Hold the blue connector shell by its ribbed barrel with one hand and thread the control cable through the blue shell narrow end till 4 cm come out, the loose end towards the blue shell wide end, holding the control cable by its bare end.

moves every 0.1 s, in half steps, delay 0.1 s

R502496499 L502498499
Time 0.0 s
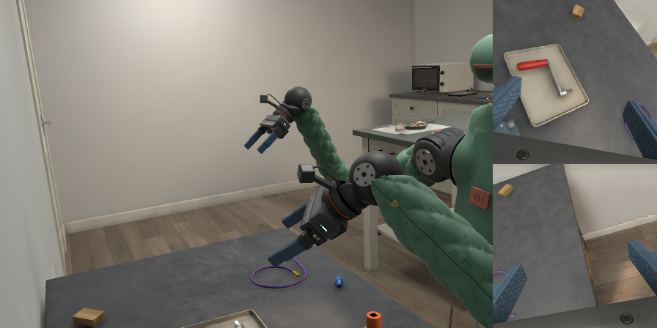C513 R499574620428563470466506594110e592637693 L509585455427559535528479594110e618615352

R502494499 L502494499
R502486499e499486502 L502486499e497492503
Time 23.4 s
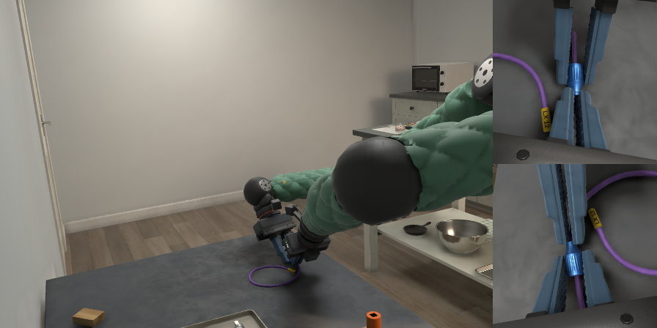C513 R520641555534578448416499445018e609604650 L523639550476575561593500536005e544543403

R502498499500500500512 L502498499500500500511
hold
hold
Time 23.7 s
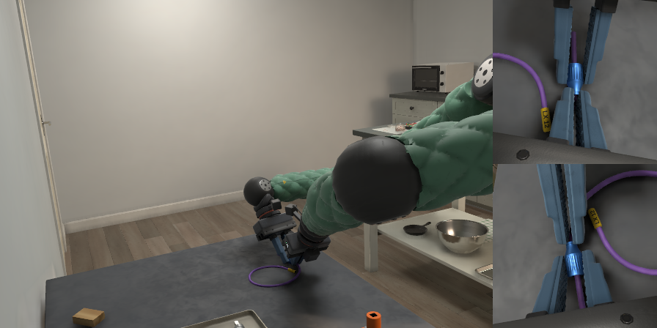C513 R520641555534578447416499445024e609604650 L523639550476576561593500536016e544542403

hold
hold
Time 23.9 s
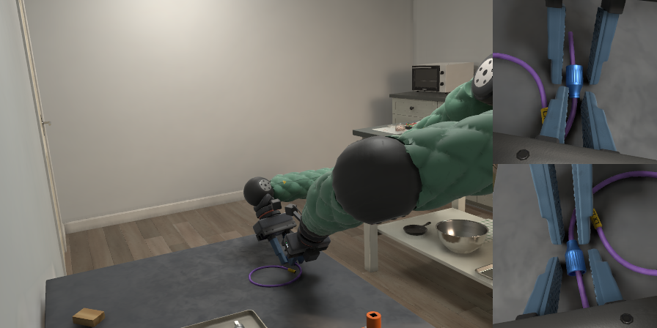C513 R520641555534578447416499445030e609604650 L523639550476576561593500536016e544543403

L502496499
R502490499 L503490497
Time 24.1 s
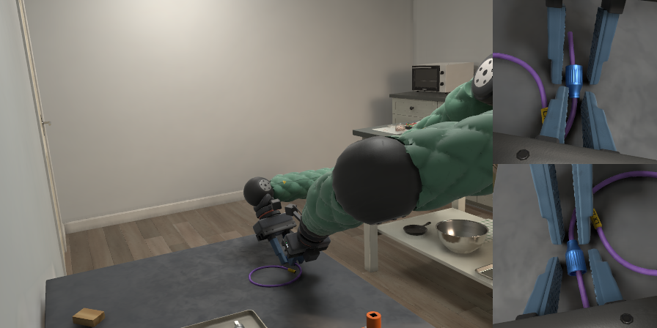C513 R520641555534578447416500445030e609604650 L523639550476576561593500537016e544543403

R502480501 L503480497
R496458507 L507460490
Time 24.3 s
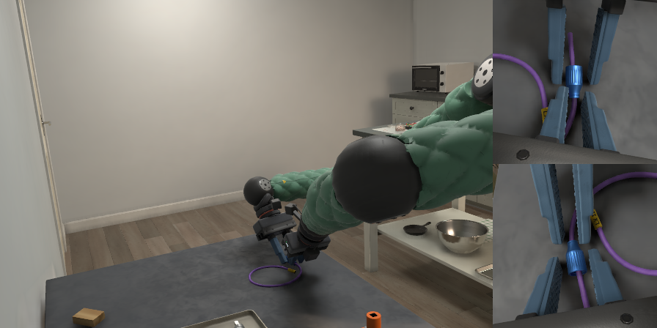C513 R520639555534578448416500445030e609604650 L523638550476576561593500537016e544541403

R491436516 L512436479
R485424525502500501540 L515424469500500500540e504448470
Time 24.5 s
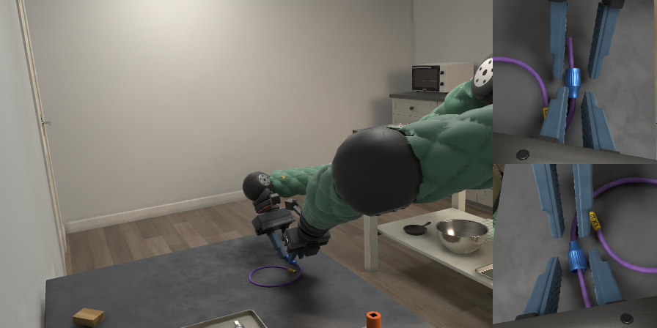C513 R519633557534578448416499445030e608601652 L524631548476575561593500537016e544536400

R481424530e477482500 L517426461500500500540e508446465
R481430532500500500500e485496496 L517434461500500500540e507446469
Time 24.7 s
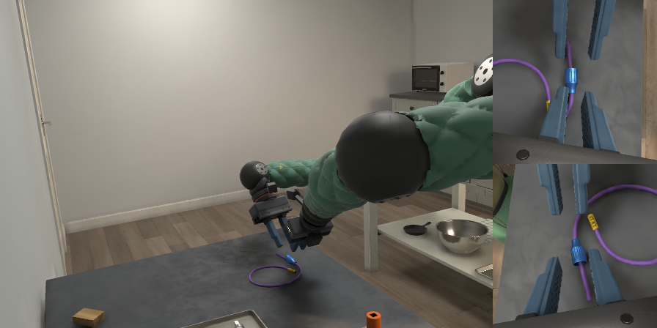C513 R517625560533579448416500445034e606598653 L525624544476575561593500537016e545531395

R484450527e480488498 L515448469500500500540e507454477
R489468516e482486499 L512468480500500500533e503472488
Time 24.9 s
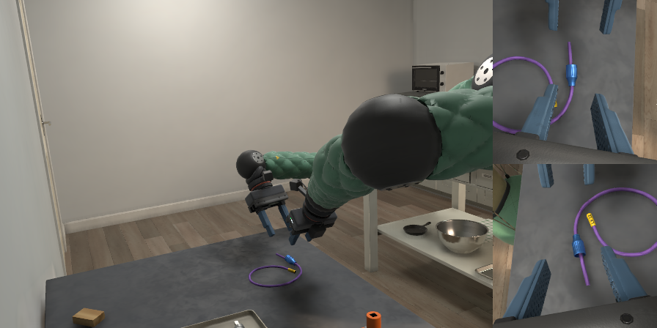C513 R515620563534578448416499445070e606597653 L527618541476575561593500537056e546526392

R496484507 L507486490
hold
